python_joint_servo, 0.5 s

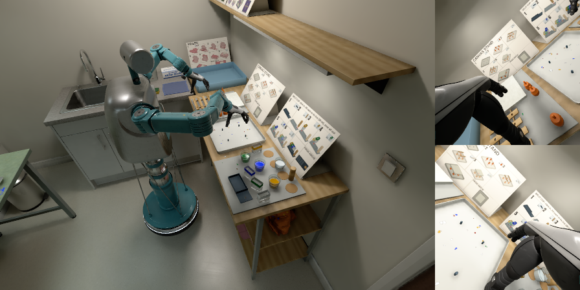R joints 110 45 -107 110 62 -66 73, 536 -189 1065, 0 0 -100, 100 0 0, 96, tips 15 -12 123, 21 106 124, 4 106 125. L joints 119 60 -104 136 67 -78 80, 423 211 1110, 0 0 -100, -100 0 0, 96, tips 15 12 123, 21 -106 124, 4 -106 125. Torso joints 353. Base. Camera 147 -1170 1832, 19 72 -66, 95 -31 -6
right.servo_j([1.915, 0.788, -1.861, 1.923, 1.076, -1.159, 1.281])
right.gripper.move(0.096)
right.move_thumb(0.015, -0.012, 0.123)
right.move_index(0.021, 0.106, 0.124)
right.move_middle(0.004, 0.106, 0.125)
left.servo_j([2.073, 1.046, -1.810, 2.376, 1.162, -1.358, 1.389])
left.gripper.move(0.096)
left.move_thumb(0.015, 0.012, 0.123)
left.move_index(0.021, -0.106, 0.124)
left.move_middle(0.004, -0.106, 0.125)
torso.move(0.353)
base.move(0.000, 0.000, 0.000)

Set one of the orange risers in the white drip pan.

right.servo_j([1.918, 0.785, -1.860, 1.928, 1.076, -1.166, 1.287])
left.servo_j([2.074, 1.056, -1.810, 2.383, 1.161, -1.358, 1.387])
base.move(0.031, -0.047, -0.047)
